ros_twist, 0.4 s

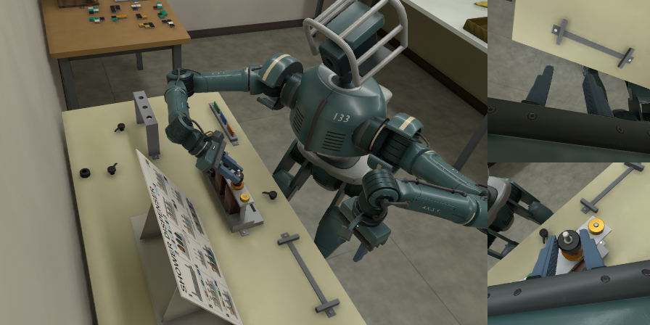R 376 -88 175, -41 69 -60, 86 51 0, 32. L 400 291 231, 0 -1 -100, -30 -95 0, 44. Base. Camera 1009 407 995, -58 -43 -69, -67 74 9

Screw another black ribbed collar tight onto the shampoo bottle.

right_twist: {linear: {x: 0.001, y: -0.002, z: -0.023}, angular: {x: 0.00, y: 0.00, z: 0.00}}
right_gripper: {position: 0.000}
left_twist: {linear: {x: 0.000, y: 0.000, z: 0.000}, angular: {x: 0.00, y: 0.00, z: 0.00}}
left_gripper: {position: 0.044}
cmd_vel: {linear: {x: 0.000, y: 0.000}, angular: {z: 0.000}}
